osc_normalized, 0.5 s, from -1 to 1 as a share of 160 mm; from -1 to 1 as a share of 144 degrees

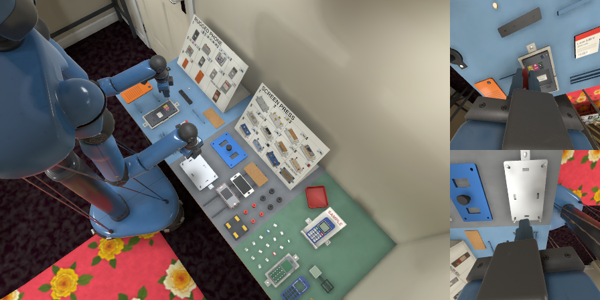R 367 -271 135, 0 0 -100, -99 -15 0, 0. L 466 104 96, -1 -1 -100, -54 -84 1, 14. Base. Camera 151 -775 1407, 25 31 -92, 79 -62 0

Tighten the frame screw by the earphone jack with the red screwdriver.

[0.000, 0.000, 0.000, 0.000, 0.000, 0.000, 0.99, -0.009, -0.001, 0.000, 0.000, -0.001, -0.074, 0.99, 0.000, 0.000, 0.000]
